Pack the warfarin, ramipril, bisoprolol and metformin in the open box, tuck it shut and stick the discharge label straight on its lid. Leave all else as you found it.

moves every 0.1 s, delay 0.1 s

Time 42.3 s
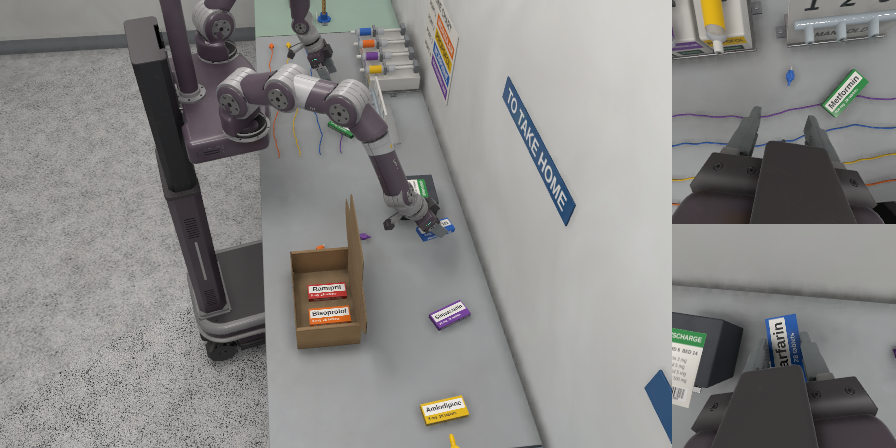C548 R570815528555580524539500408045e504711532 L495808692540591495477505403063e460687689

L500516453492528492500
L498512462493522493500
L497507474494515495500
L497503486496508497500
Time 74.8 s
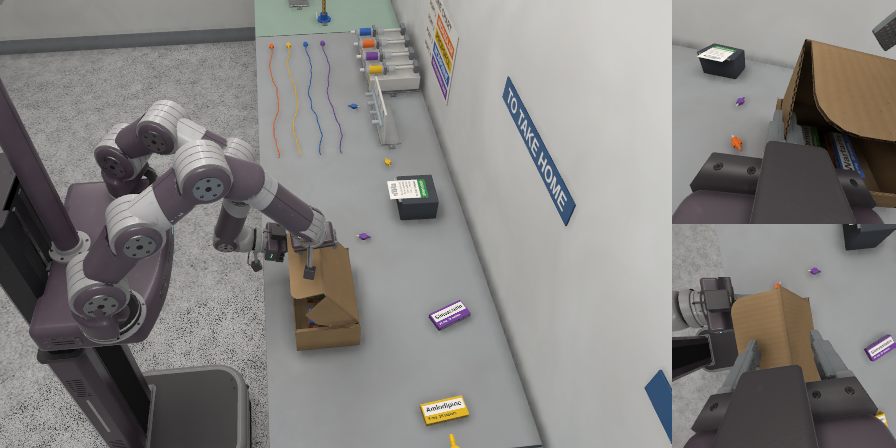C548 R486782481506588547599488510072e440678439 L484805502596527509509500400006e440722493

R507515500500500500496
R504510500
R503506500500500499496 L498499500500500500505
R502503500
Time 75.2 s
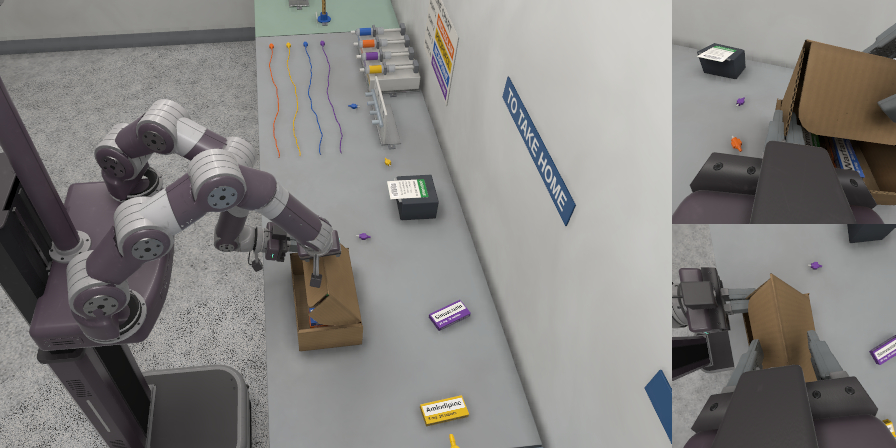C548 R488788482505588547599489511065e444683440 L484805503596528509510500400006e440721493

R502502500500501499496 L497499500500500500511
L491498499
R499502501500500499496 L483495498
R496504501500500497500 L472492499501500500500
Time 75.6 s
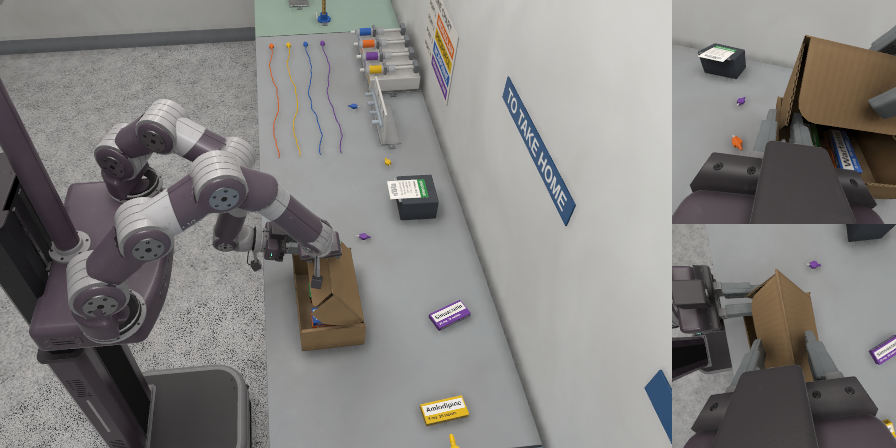C548 R489789482506588547599488510058e445684440 L483805502596528509510500400022e440721493

R492507500500500494496 L465490503502500500500
R488512500501500491500 L468490514505501501500
R485516500501500490496 L478492526509503502500
R485519499501500489500 L493496540514504503500
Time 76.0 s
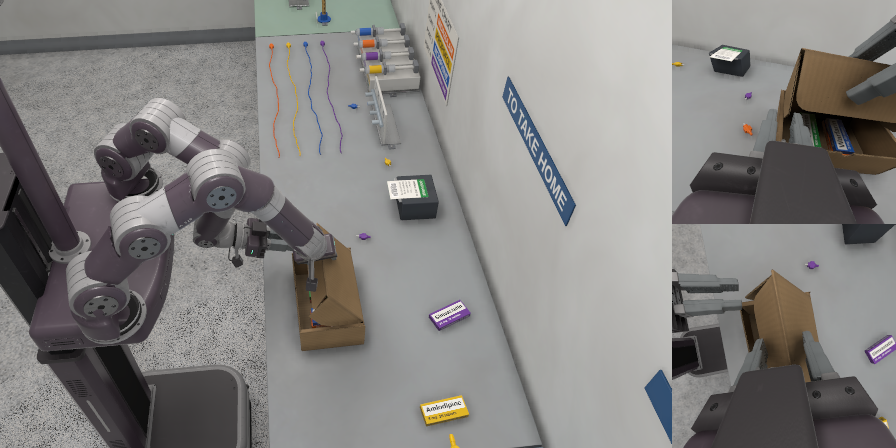C548 R487792482513587548597480510052e443684440 L470801504595529509509503400022e437720491

R486521499501500488496 L505500548517505504500
R488522499500500489500 L515501550519505504500
R488521498500500491500 L519502547519506503500
R489517498500500497500 L523502542519506503500
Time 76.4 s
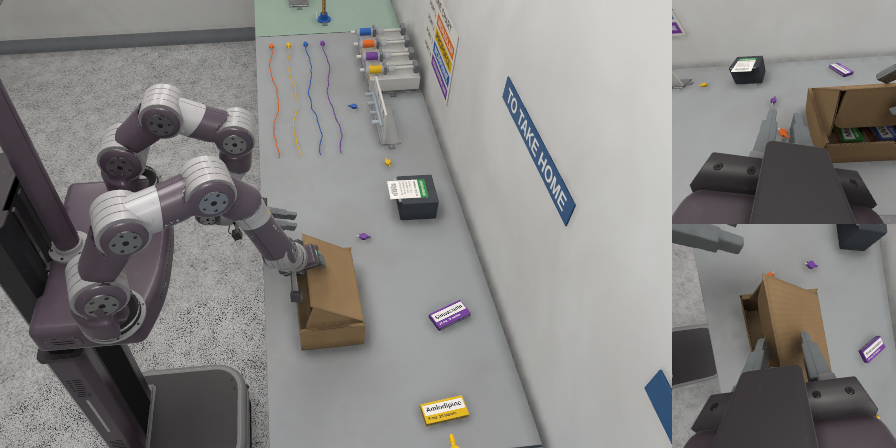C548 R482800481528583549593463509047e439689441 L471800522594532510501526404022e440718519

R489513498499500504515 L526503539519506503503
R489509499499500512500 L529504536519506502500
R489505499499500516521 L530505533519505502500
R489505498499500517500 L532505530519505502500
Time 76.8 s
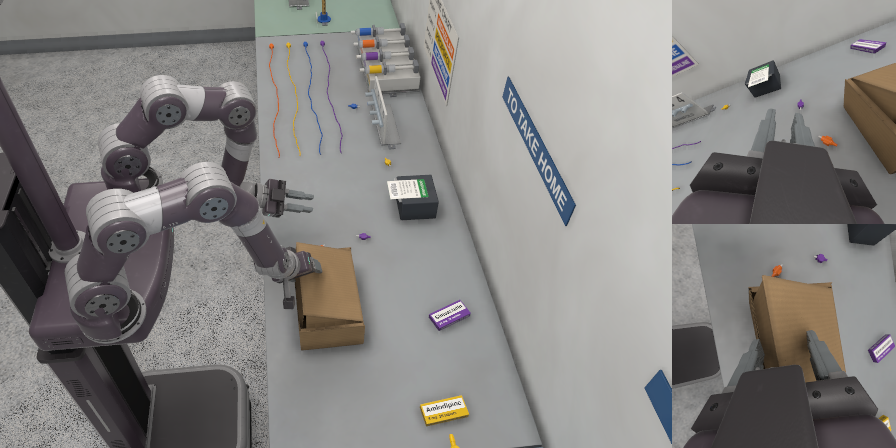C548 R478805481527583548593464510063e439692442 L481802537594532510492548413025e437716538

R490506498499500516500 L532505526518506501500
R491511498499500512500 L532504524518506501500
R493515498499500508500 L531503522519505501500
R495515499 L530502520519505500500
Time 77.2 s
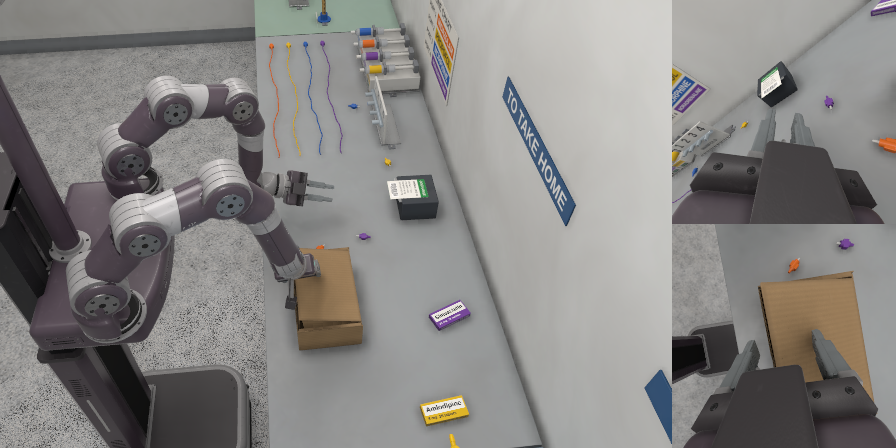C548 R474808480507588547599487510076e446693443 L496805552595531510483572433025e438718544

R497513499500500502500 L530502517518505500500
R498510499 L529500516519506500500
R498507499 L527499515519506499500
R498505499 L525499513518505499500
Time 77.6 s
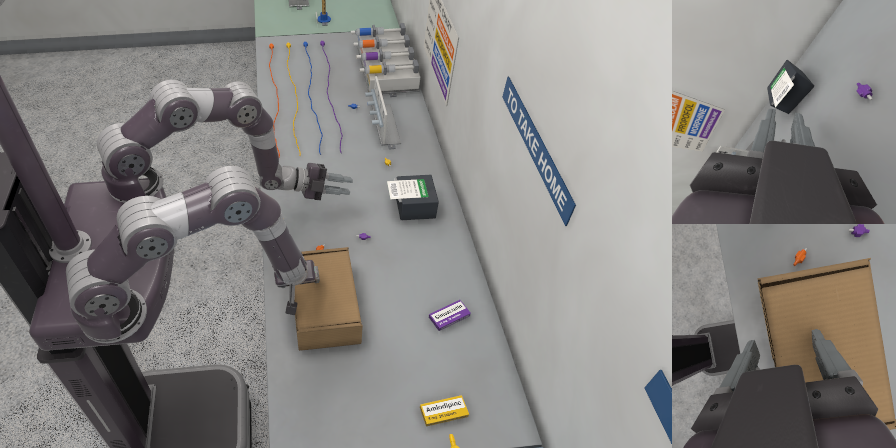C548 R473814480504589546599491510076e448697444 L510807560595528510478588457025e439723547

L524499510518505499500
R498505499 L522499507518505498500
L519499505516504498500
L513499502512503499500
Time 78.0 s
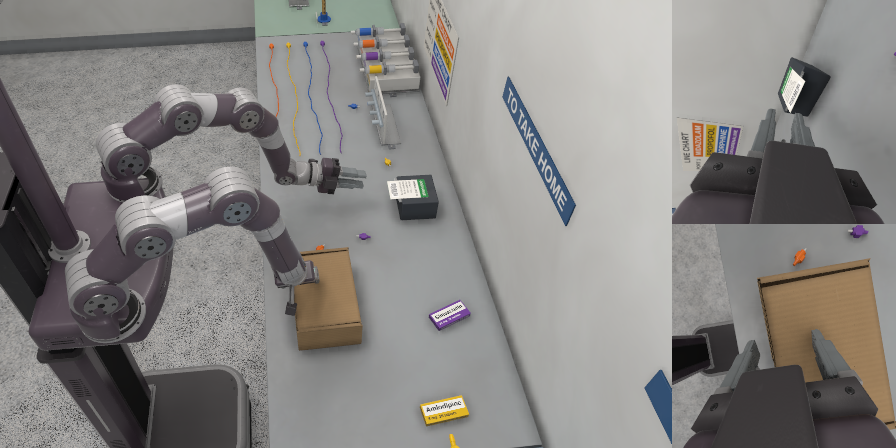C548 R473814480505588547599489510076e448698444 L519807566597523509478596484025e440729548

L509499499508502499500
L504500498504501499500
hold
hold
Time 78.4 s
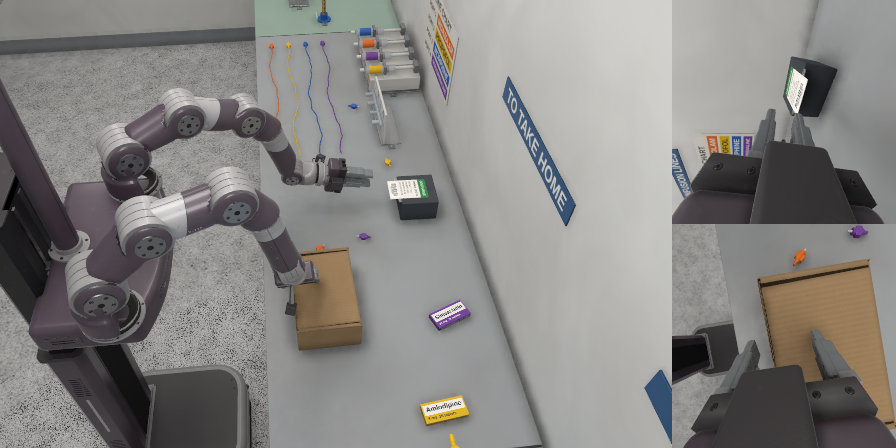C548 R473814480505588547599489510076e448698444 L524807567597521508479598498025e441732548

hold
hold
L501499498
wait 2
L500499499
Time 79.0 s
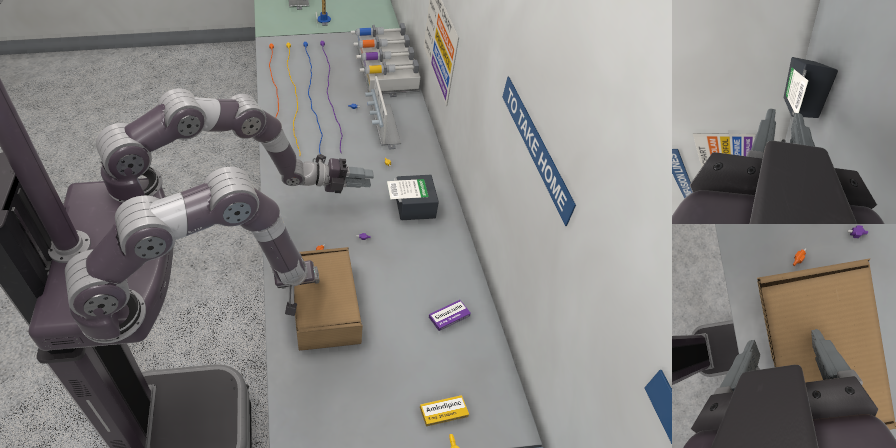C548 R473814480505588547599489510076e448698444 L524807567597521509479598498025e441732548

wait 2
L503502498
L507506497
L512512496
L516515495500501500497
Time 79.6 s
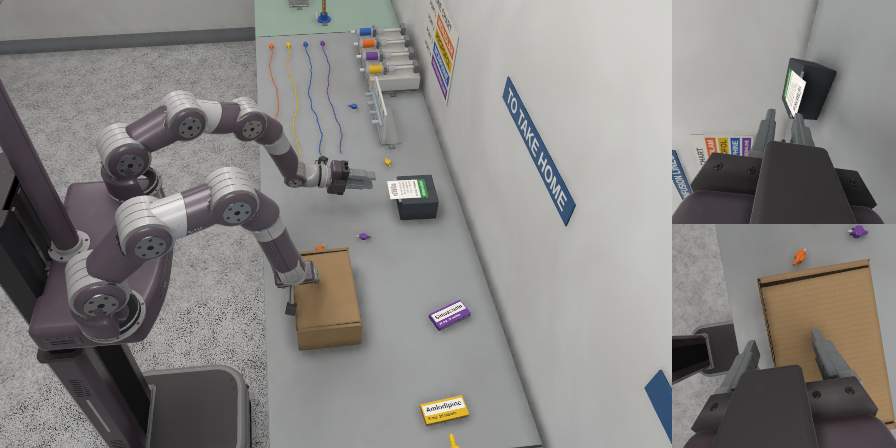C548 R473814480505588547599489510076e448698444 L526809566597521508479598498025e441734547

L519517495500501500497
L520516496501500500497
L520513497
L519509498500500500497
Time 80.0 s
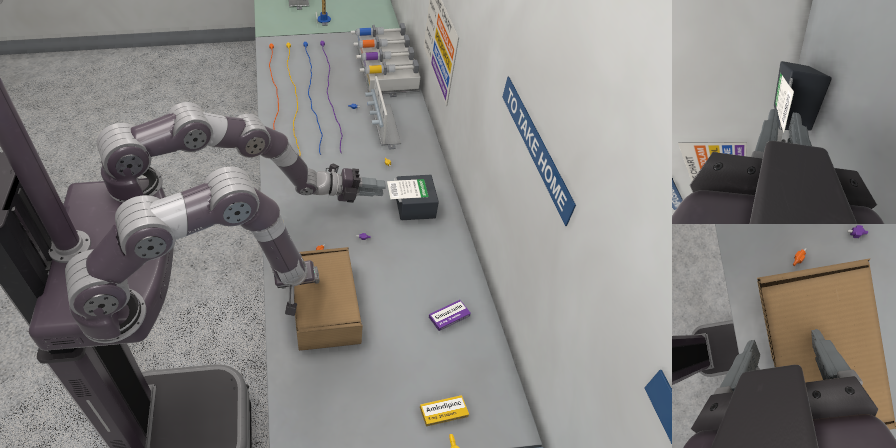C548 R473814480505588547599489510076e448698444 L534816565598521508480598498019e443745545

L516505499
L513503500500500501497
L510501500
L506500499500500500497
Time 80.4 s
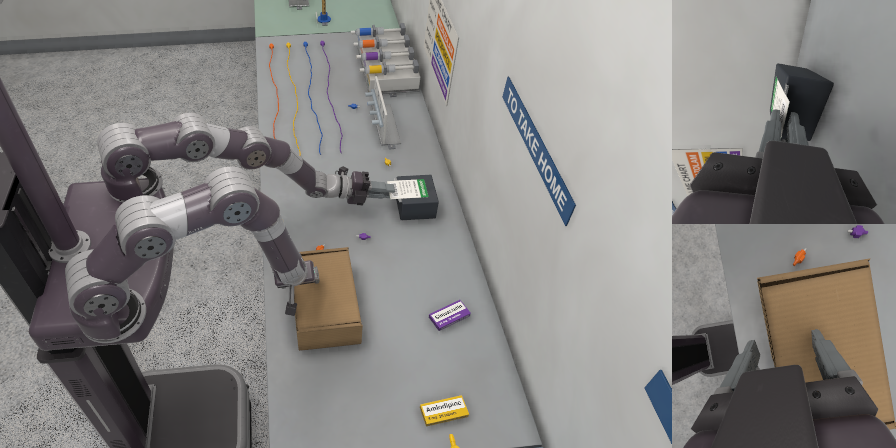C548 R473814480505588547599489510076e448698444 L541819565597521507479598498013e443754543

L502499499
L500499499500500500497
hold
L500500499500500500497
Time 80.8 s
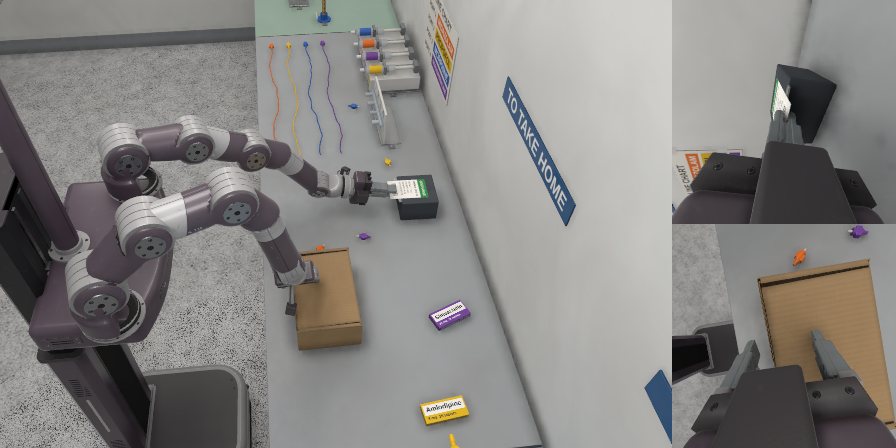C548 R473814480505588547599489510076e448698444 L542818565598521507479598498004e443756542

R498504499 L500499499
R498499499 L499500499
R499492499 L499493499
R501481499500503502500 L500481499
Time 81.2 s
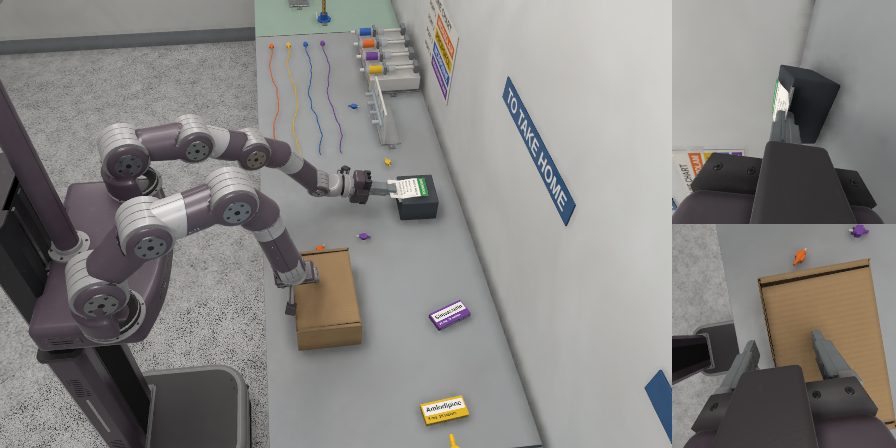C548 R473814480504589546599490510076e448698444 L542817565598520507480598498000e443755542

R504470499502506501496 L499469497
R510469497503511501500 L496466492501498500500
R517473496504515502500 L495467487501495500500
R525481495505517502496 L494473485500491500500
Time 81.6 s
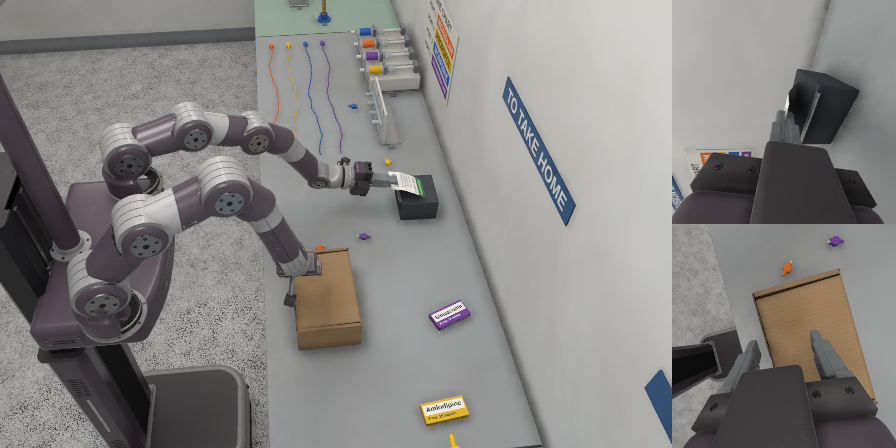C548 R477802480508587548600492498072e445689442 L542806564597521510479598498000e445741542

R530487495505518502500 L492479488499487499500
R532488494505518502496 L487483496498483498500
R531488493505518501500 L482486504498481498500
R527488493505517501496 L477489510498480498500
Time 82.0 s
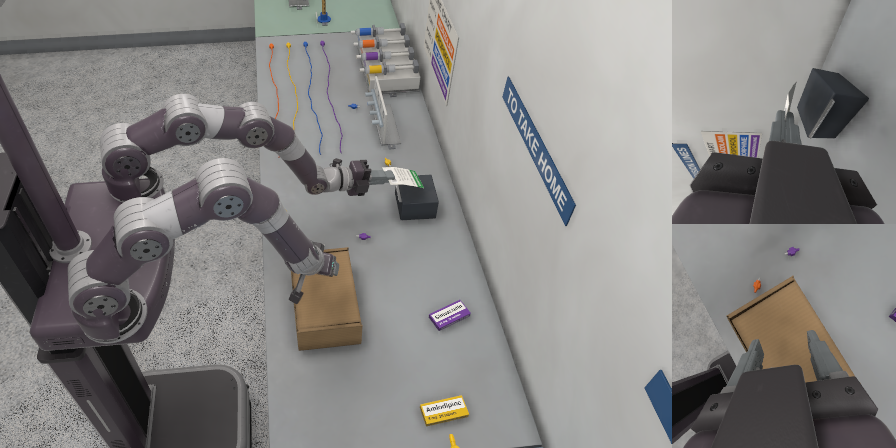C548 R490797478518584551596497472064e446687438 L538798561594520528482598492000e447728534

R522490493504515501500 L475492511498480498500
R516492495503511501496 L473494510498480499500
R510495497502506500500 L470495509499480500500
R504497498501503499496 L466496505500480500500
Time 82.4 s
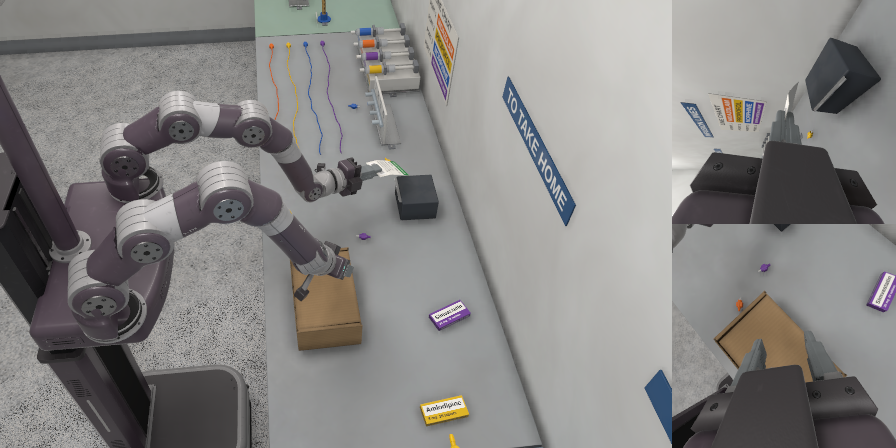C548 R499793476526582551589500454056e447687436 L527795565583520553486598485000e447723528

L462497501500480500500
R498499500500500500496 L458498493501480501500
L456499485502482501500
R499500499500500500496 L456499474503485502500
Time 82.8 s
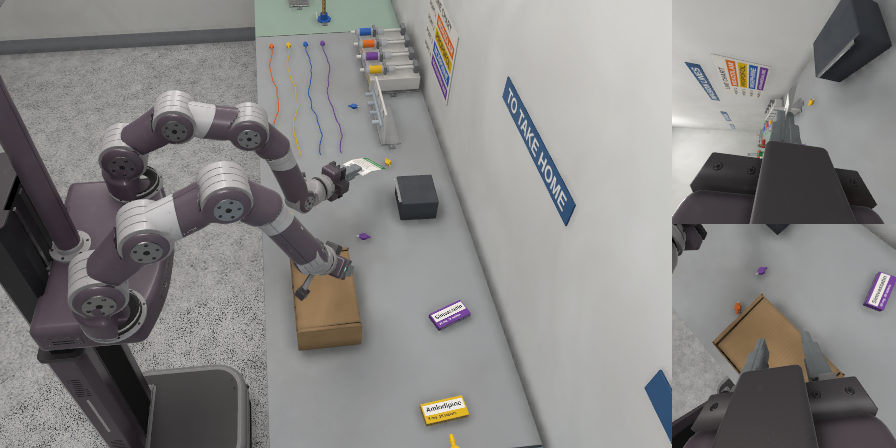C548 R499793476527582551588500453048e447687436 L511794564565520573489598482000e447718520

R499499499 L460498465504490502500
R499499499500500500496 L466498457504496501500
L473498452504501501500
R499499500500500500496 L480499447504506501500
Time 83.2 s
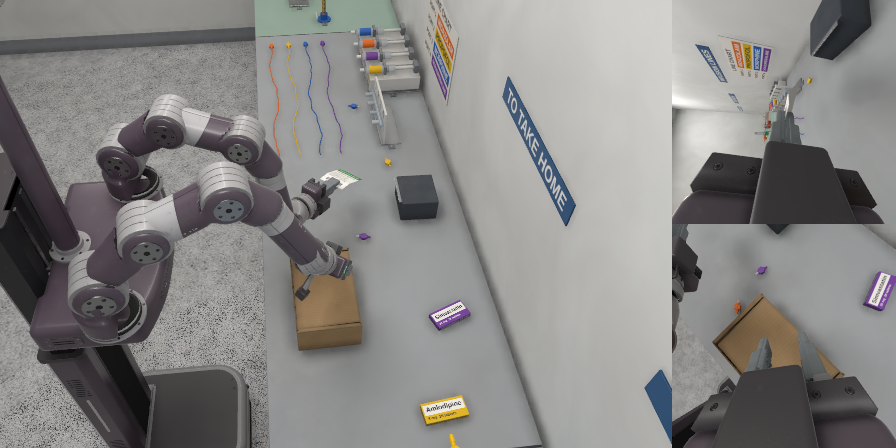C548 R499793476527582551588500453040e447687436 L496793548557518580489598486000e445716506

L485499445504511500500e492502461
R498500500500500499496 L489500444502515499500e490502464
L492502442501517500500e487503465
R498499500500500500496e500503500 L493503443501518500500e486503468
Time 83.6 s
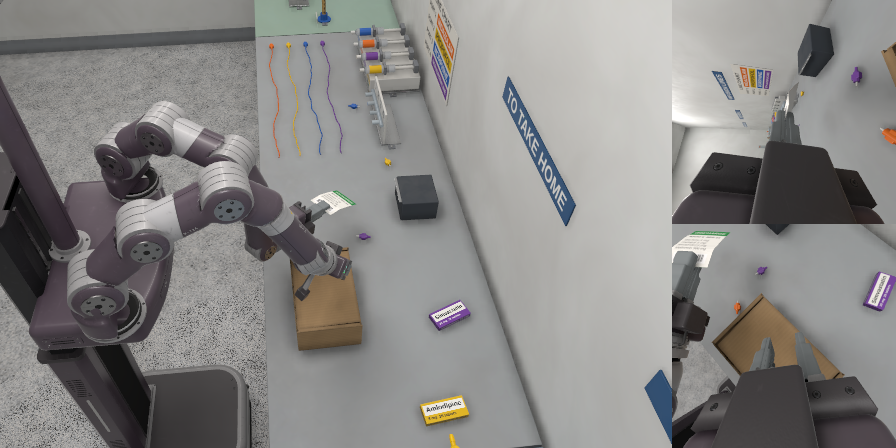C548 R499793476527582551588500453032e448687436 L490793525570515569486599492000e441716489

R499498500e500501500 L492502444500519500500
R499499500500500500496e501502500 L491504445499520500500
Re501501500 L490505447498520501500
R499500500500500500496 L489506448498520501500
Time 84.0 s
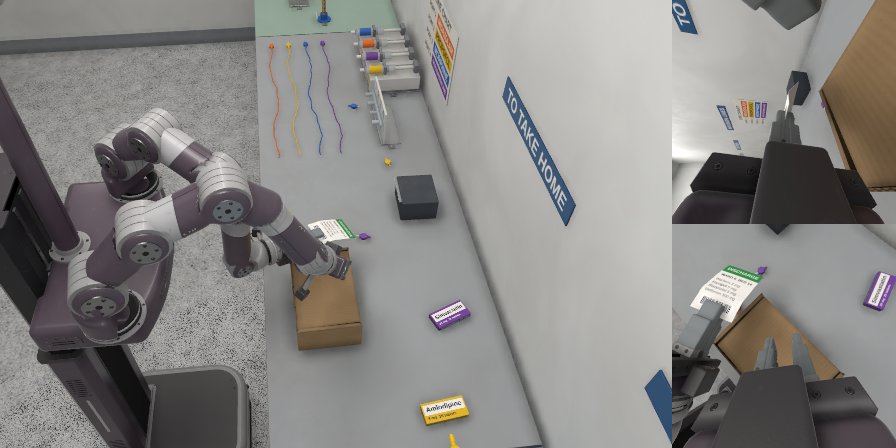C548 R499793476527582551588500452024e447687436 L487795502586516548485599496000e435717476

L487506449498520501500
R499499500500500500496 L486507452497519502500
L485506456497517502500
R499499501500500500496 L487505466498513502500
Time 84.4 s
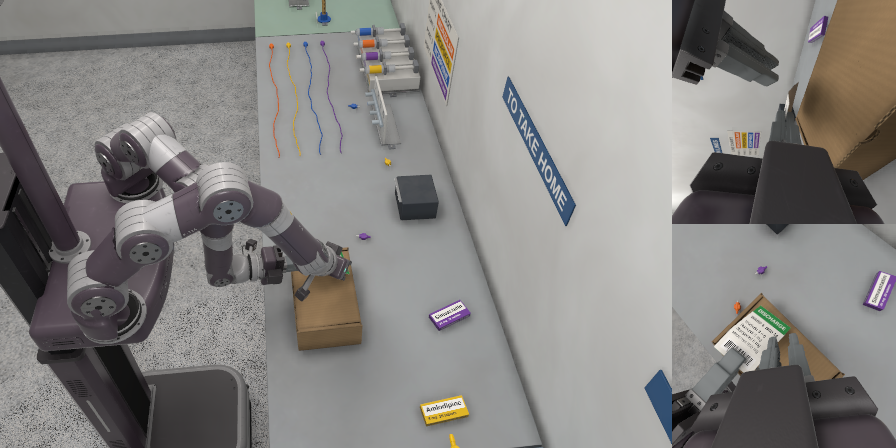C548 R499793475527582551588500453016e447687436 L482798481595519523481598497000e428718468

L491503478499509501500
R499499501500500500497 L496501488499505501500
hold
hold
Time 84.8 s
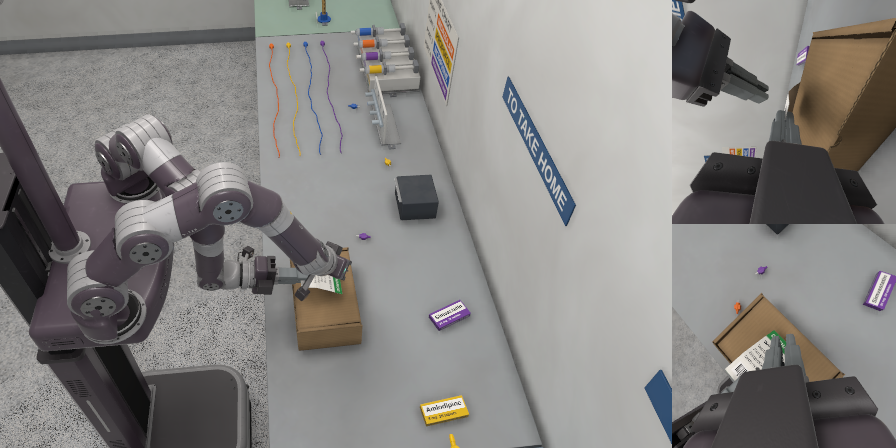C548 R499793476527582551588500452008e447687436 L479799473597521512479598498000e424718464

hold
hold
L498499501
R498499500500500499503 L498500502
R499499500500500499503 L498500502
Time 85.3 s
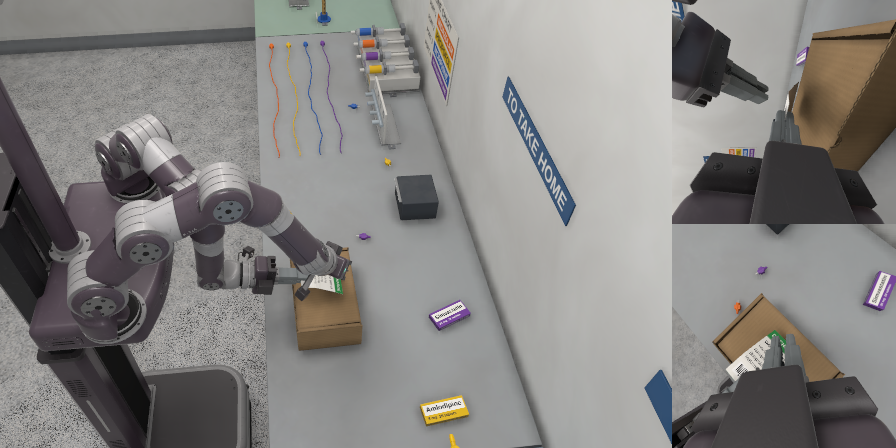C548 R499793476527582551588500452008e447687436 L479799473597521512479598498000e424718464

R499500500500500500497
hold
hold
hold
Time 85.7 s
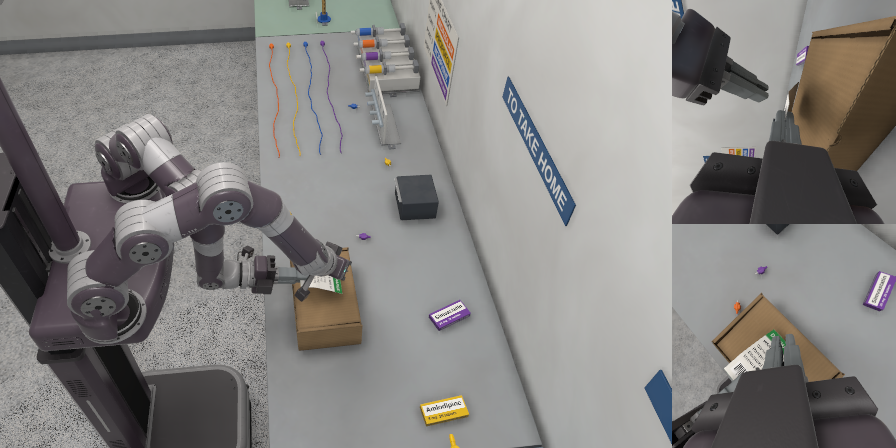C548 R499793475527582551588500453007e447687436 L479799474597521512479598498000e424718464

hold
R499503502 L501502500
R500509503500500500503 L502505500
R502517505500500500503 L504510501500501500500
R503524506500500500497 L504514500
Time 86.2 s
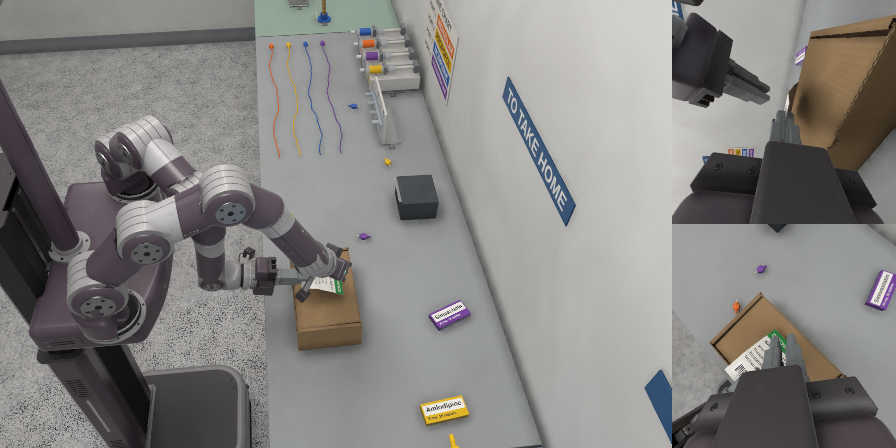C548 R500795476527582551588500453010e448689436 L480800473597521512479598497000e425719464

R503527506 L502516500
R503526505 L499516500
R501522503 L496513500
R500516502 L495510500
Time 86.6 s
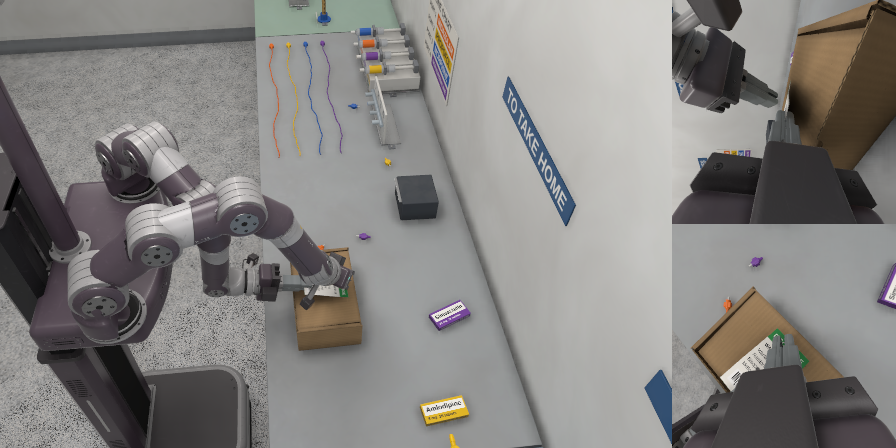C548 R501807478527582551588501453004e452698439 L481808473597521511479598498000e426726465

R499510501 L497506500
R499505501 L498503500
R499502500
hold
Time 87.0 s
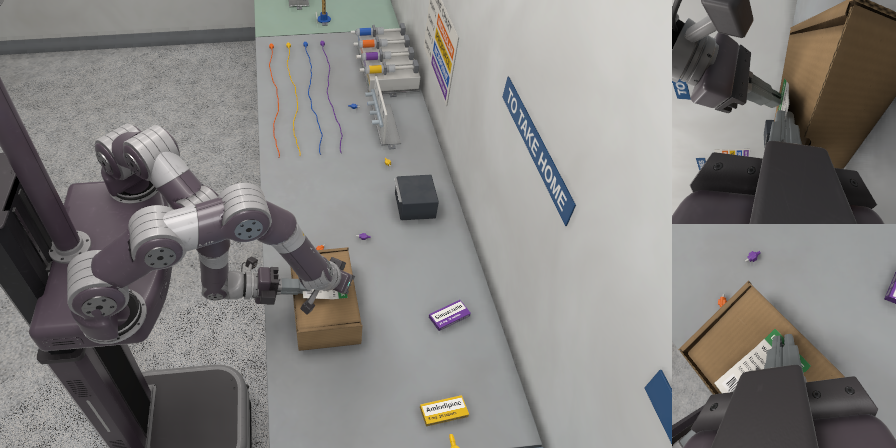C548 R502811479527582551588500453004e454703439 L480810473597521511479598498000e426729464

hold
R499500500
R499501500
R499502500
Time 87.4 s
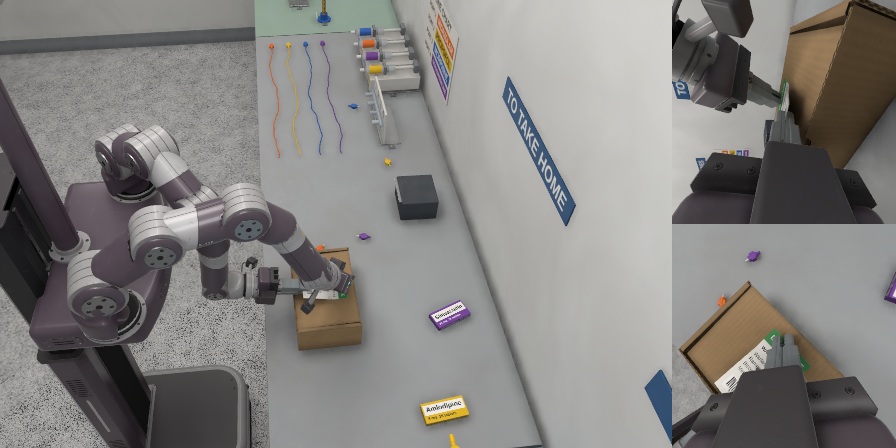C548 R502811479527582551588500453004e454703439 L480810473597521511479598498000e426729464

hold
L498500501
hold
hold
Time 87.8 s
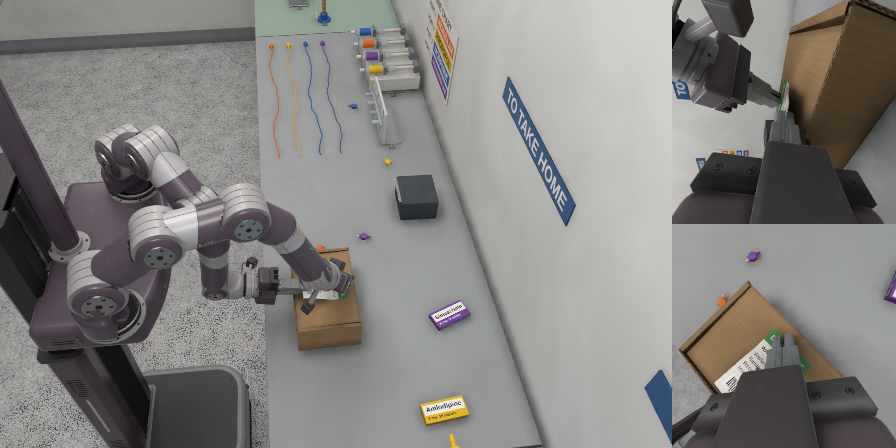C548 R502811479527582551588500453004e454703439 L480810473597521511479598498000e426729464

R499502500
hold
hold
L499498500500500500506
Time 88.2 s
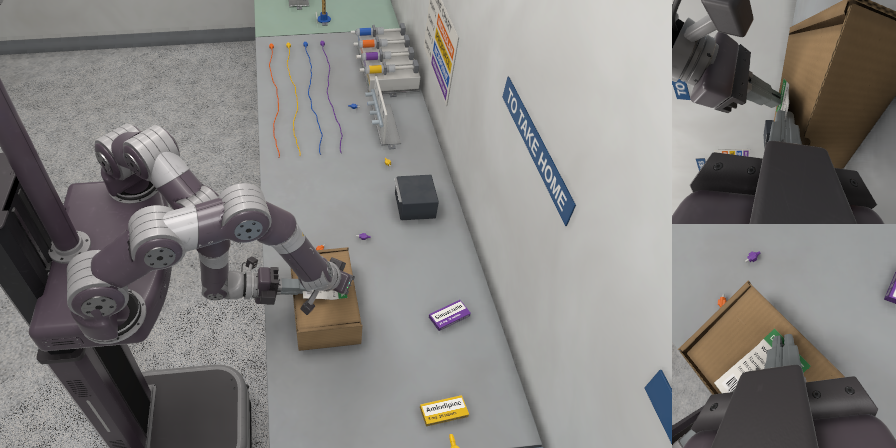C548 R502811479527581551588500453004e454703439 L480811473597521511479598498000e426729464

L499497500500500500511
L498496500
hold
L496497500
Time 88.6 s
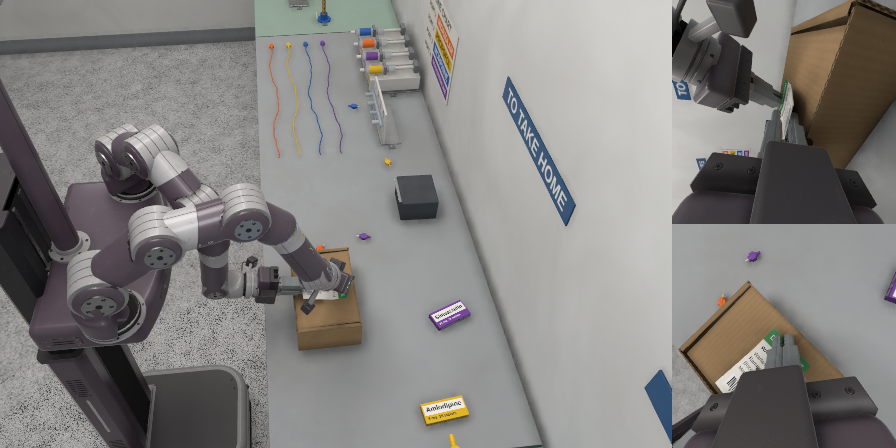C548 R502811479527582551588500453004e454703439 L480810473597521511479598498011e426729464

L495497500
L490498500500501500500
L484498501500502502500
L482498502500505505500
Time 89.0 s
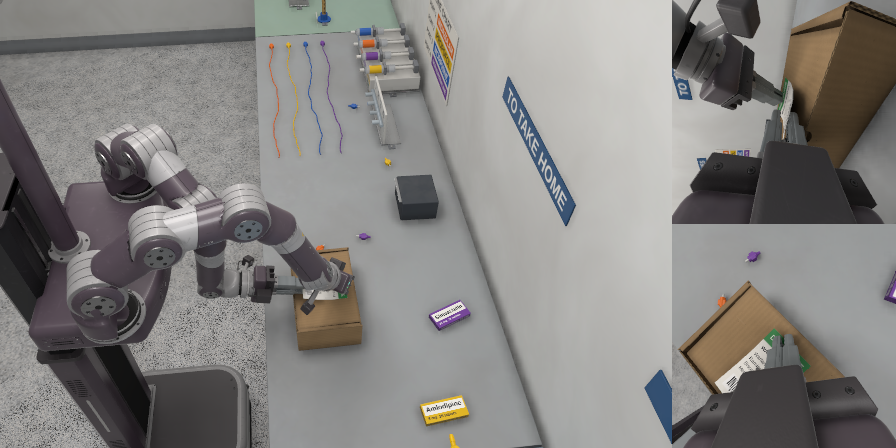C548 R502811479527581551588500453004e454703439 L477809473597522510478598498011e425728463

L484498504500509508500
L487498507500512510500
L488498508501513512500
L488500509501513513500
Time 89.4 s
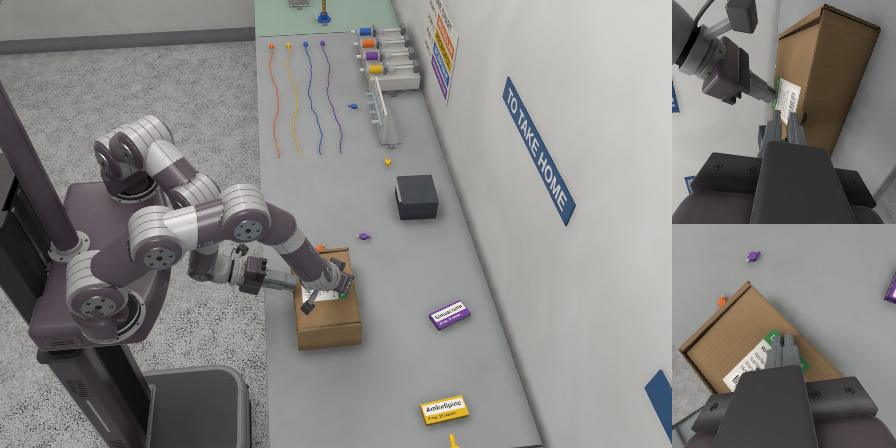C548 R502811479527581551588500453004e454703439 L470808475594534497466594502011e425722466

L489502509501513512500
L488506508502513512500
L487511508502514512500
L489517508503513512500
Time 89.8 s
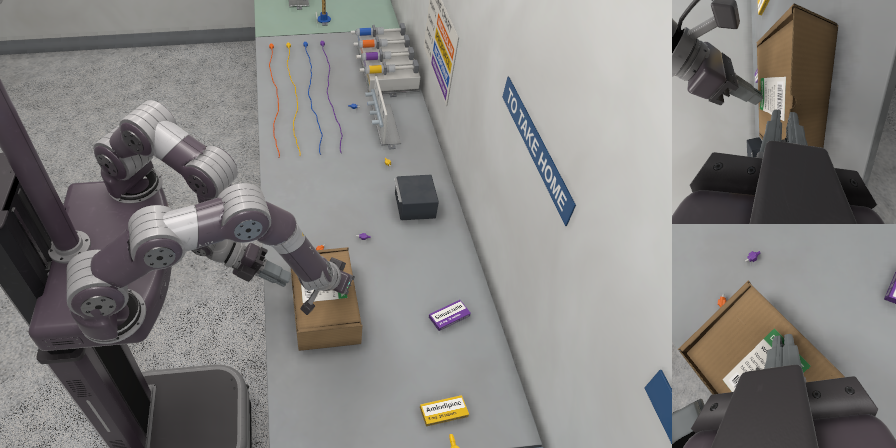C548 R502811479527582551588500453004e454703439 L465810478584551481451586512011e432715478

L491520508503512511500
L496520506503510508500
L500518505502507506500
L502512503501504504500
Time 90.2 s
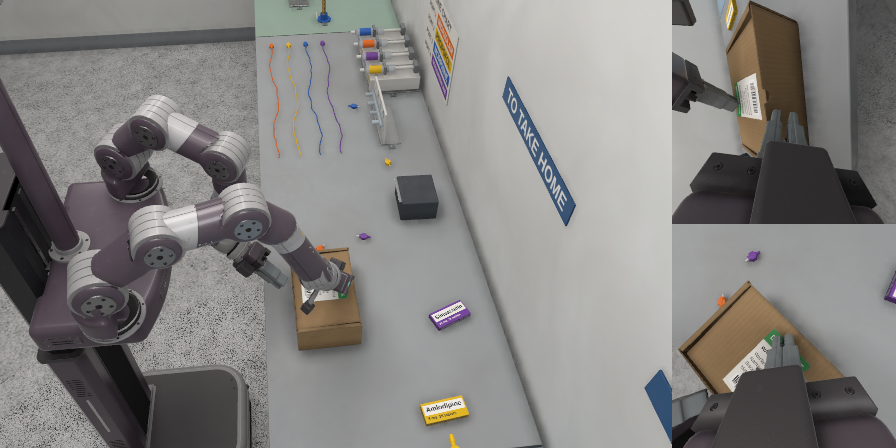C548 R502811479527582551588500453004e454703439 L463818481573562471442578523011e438715491

L502505501
L502501500
hold
hold
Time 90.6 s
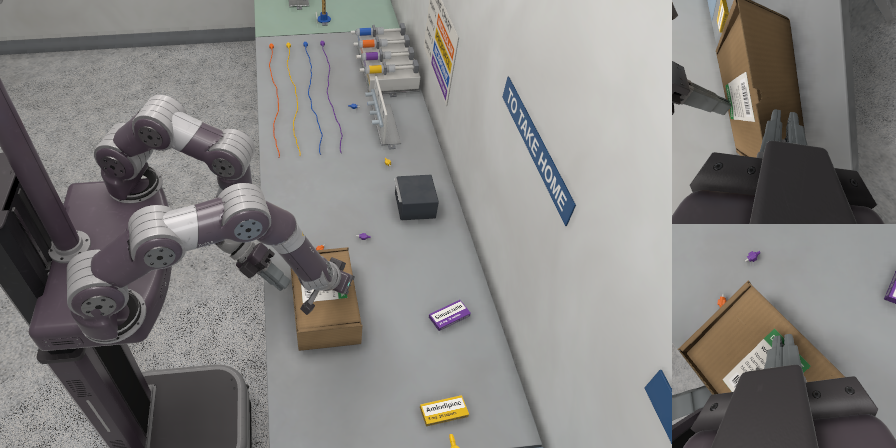C548 R502811479527582551588500453004e454703439 L464821482570564469441577525011e440717495

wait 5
R498502500
R496502500
R491503499
R486503499
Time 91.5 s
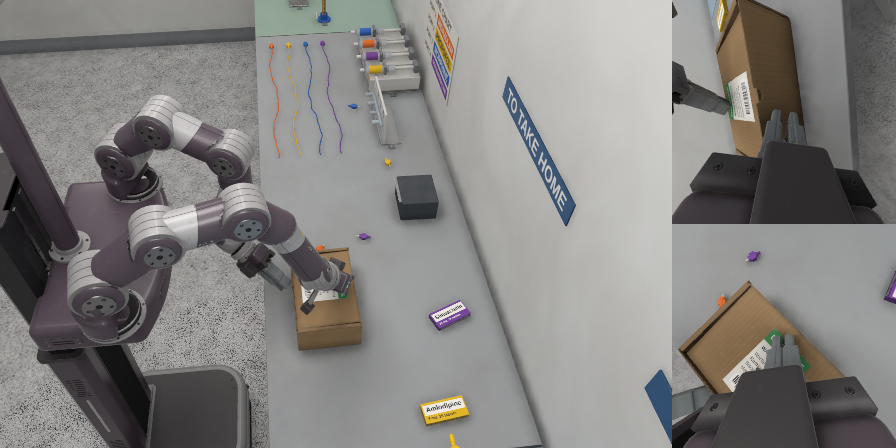C548 R501811479528581551588500452005e454703439 L464821482570564469441576525011e440717495

R482503498
R480503498
R479503498499500501500
R479503498
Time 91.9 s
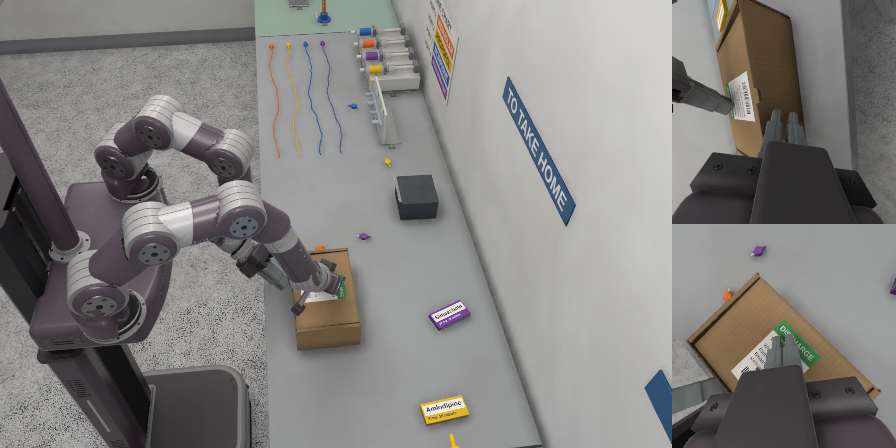C548 R495812478528581551588499452005e452702439 L464821482570564469441576525011e440717495

R479503498
R479503498
R479503498
R479503498
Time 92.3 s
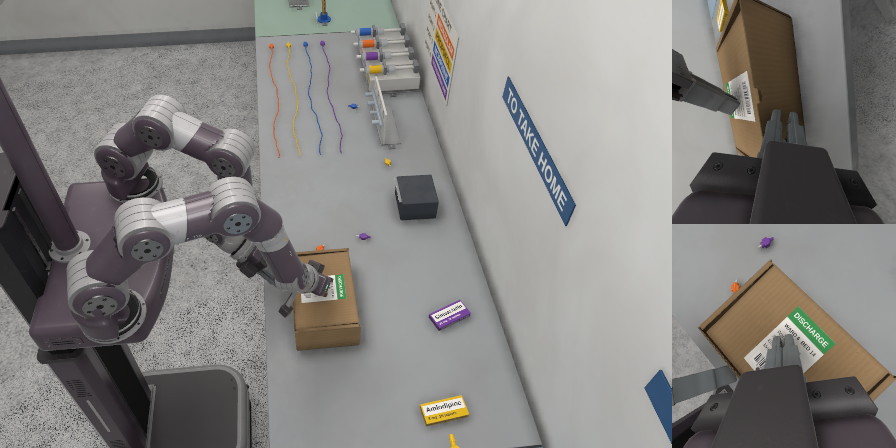C548 R489812477529581551588499452005e449700440 L464821482570564469441576525011e440717495

R480503498
R479503498
R480503498
R480503498
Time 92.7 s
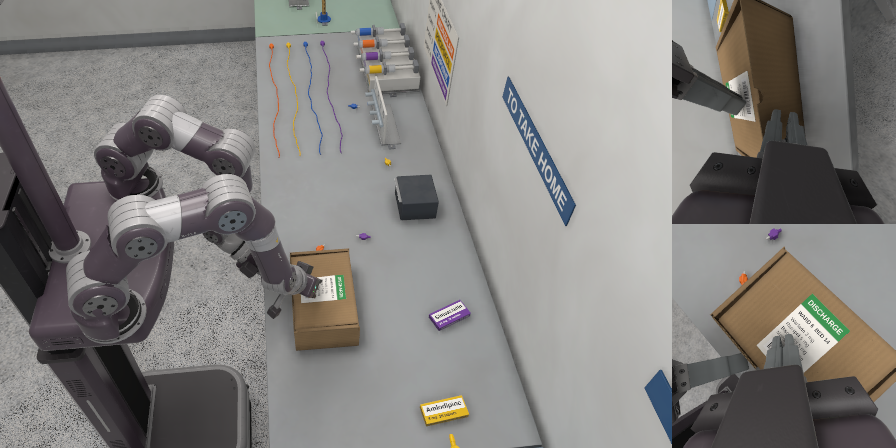C548 R481812476528581551588499452005e447698440 L464821482570564469441577525011e440717495

R484503499
R487503499
R490503499
hold
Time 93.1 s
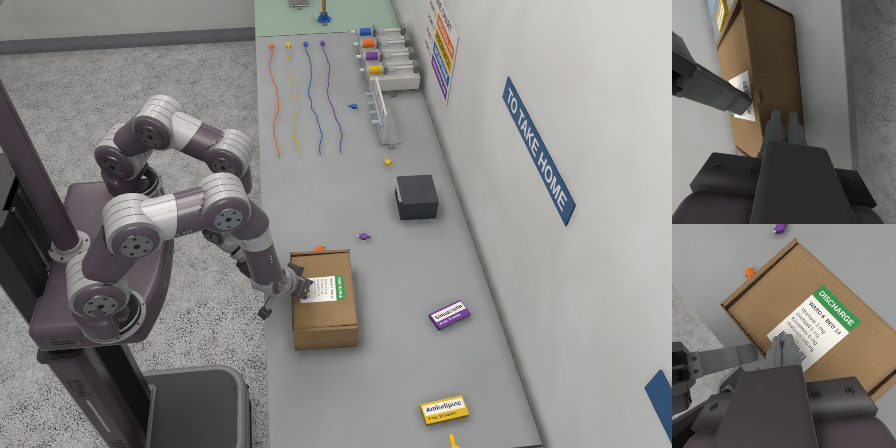C548 R477812476529581551588499452005e445698440 L464821482570564469441577525011e440717495

hold
hold
R497497500 L495497500
R496490500 L489494501501501501506
R498478499 L484487508
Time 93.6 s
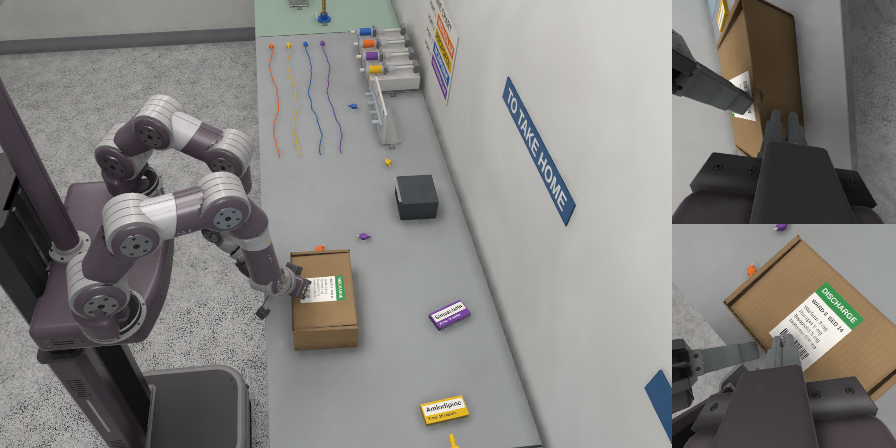C548 R476812476528582550588500452004e444697440 L463820482570565470441576525012e440717495

R497469495501501499525 L483479518500501502540
R493465487 L488472529500500502540
R487465479502501499540 L494468538500500501540
R479468472502501500540 L498466543500500500537
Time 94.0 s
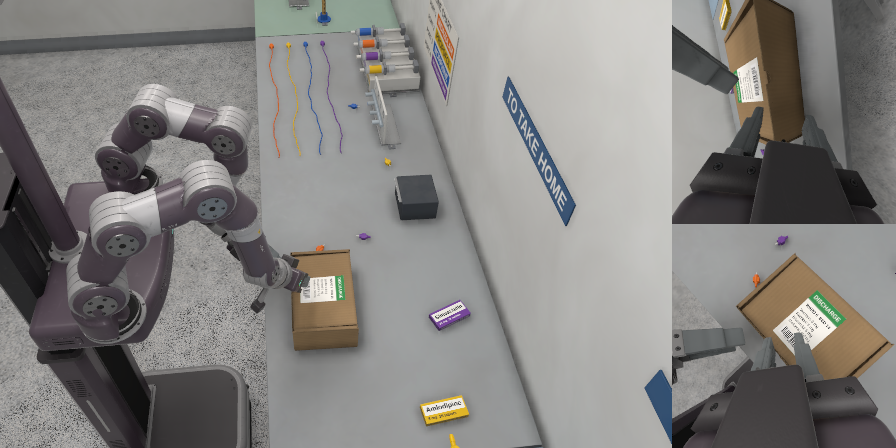C548 R474799472529581551587499451043e440687437 L457811490568567469439575526057e439708504

R472471467502501500540 L500466544500500498500
R468475467502501500524 L499471538
R468478470502502500500 L499476530500500498500
R475483477 L500485519
